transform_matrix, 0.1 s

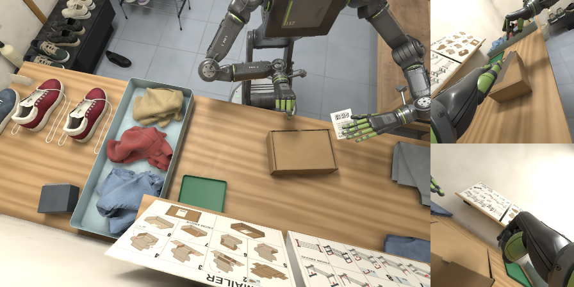R 473 -76 194, 83 2 -56, 56 1 83, 0, tips 22 44 81, 17 47 124, 6 43 74, -10 40 66, -22 39 60. L 525 218 151, 6 -31 -95, -18 93 -32, 29, tips 55 -104 75, 27 -142 99, 5 -153 102, -18 -144 99, -40 -123 85. Base. Camera 897 -375 1078, -34 0 -94, 4 100 -1
right matrix: -0.019 0.555 0.832 0.473 1.000 0.006 0.019 -0.076 0.005 0.832 -0.555 0.194; gripper: 0.000; thumb: 0.022 0.044 0.081; index: 0.017 0.047 0.124; middle: 0.006 0.043 0.074; ring: -0.010 0.040 0.066; little: -0.022 0.039 0.060
left matrix: -0.982 -0.179 0.061 0.525 -0.189 0.932 -0.311 0.218 -0.001 -0.317 -0.948 0.151; gripper: 0.029; thumb: 0.055 -0.104 0.075; index: 0.027 -0.142 0.099; middle: 0.005 -0.153 0.102; ring: -0.018 -0.144 0.099; little: -0.040 -0.123 0.085
base: 0.000 0.000 0.000

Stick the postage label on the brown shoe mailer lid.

right matrix: -0.020 0.555 0.832 0.473 1.000 0.005 0.020 -0.076 0.007 0.832 -0.555 0.194; thumb: 0.021 0.044 0.081; index: 0.017 0.048 0.125; middle: 0.006 0.044 0.074; ring: -0.010 0.040 0.067
left matrix: -0.985 -0.159 0.066 0.539 -0.171 0.934 -0.313 0.192 -0.012 -0.319 -0.948 0.149; thumb: 0.056 -0.103 0.074; index: 0.027 -0.144 0.096; ring: -0.018 -0.146 0.096
